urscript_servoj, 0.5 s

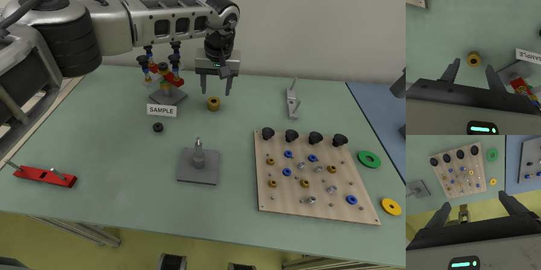R joints -12 130 25 113 -51 82 -146, 358 -298 1088, 0 0 -100, 0 -100 0, 110. L joints 91 5 -99 54 -89 79 -130, 575 24 893, 12 0 -99, 0 100 0, 60. Torso joints 379. Base. Camera 115 9 1246, 62 7 -78, 12 -99 0
servoj([-0.2127, 2.2766, 0.4320, 1.9715, -0.8816, 1.4328, -2.5566]) # right
rq_move(0) # right
servoj([1.5869, 0.0838, -1.7348, 0.9511, -1.5562, 1.3741, -2.2636]) # left
rq_move(117) # left
set_torso([0.379])
set_base([0.000, 0.000, 0.0000])

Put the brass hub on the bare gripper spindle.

servoj([1.5160, 0.0259, -1.7510, 0.7983, -1.5840, 1.3018, -2.3463]) # left
